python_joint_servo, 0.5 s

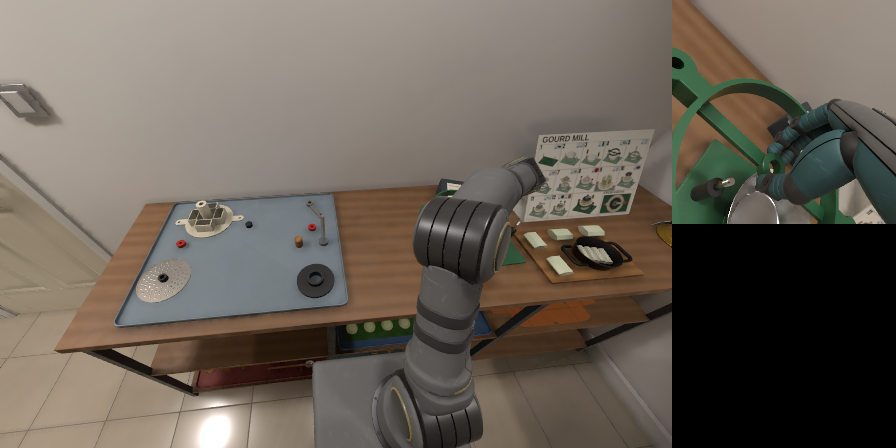R joints -7 25 -57 96 56 49 -66, 484 -254 180, -1 -2 -100, 99 -11 0, 18, tips 13 21 105, 20 51 105, 5 51 106. Torso joints 488. Base. Head -6 47. Camera 19 150 660, 68 -7 -73, -10 -99 0
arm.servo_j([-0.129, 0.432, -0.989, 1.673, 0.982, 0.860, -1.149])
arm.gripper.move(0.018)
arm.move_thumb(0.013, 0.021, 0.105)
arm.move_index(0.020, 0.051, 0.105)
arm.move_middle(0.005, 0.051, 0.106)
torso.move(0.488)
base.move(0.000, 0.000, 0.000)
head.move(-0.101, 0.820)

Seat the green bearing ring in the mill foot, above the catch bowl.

arm.servo_j([0.288, 0.728, -0.836, 1.371, 1.203, 1.034, -1.419])
arm.gripper.move(0.003)
arm.move_thumb(0.014, 0.039, 0.100)
arm.move_index(0.019, 0.044, 0.103)
arm.move_middle(0.005, 0.042, 0.102)
head.move(-0.103, 0.820)
